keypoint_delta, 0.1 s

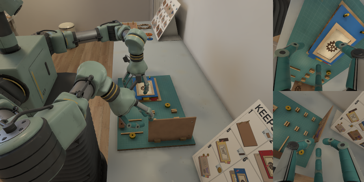R 18 484 464, 65 76 5, 7 0 -100, 27, tips 0 -22 147, 18 11 146, -18 11 147. L -6 562 752, 2 100 -2, 37 1 93, 92, tips 0 59 147, 44 -26 146, -45 -26 147. Base. Camera 626, -1 62 79, 100 2 0

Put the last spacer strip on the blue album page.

R500500500500500505500500496t500500499i501500500m500500500 L481504465515501467487500525t500492500i490506494m510506496 B500500500
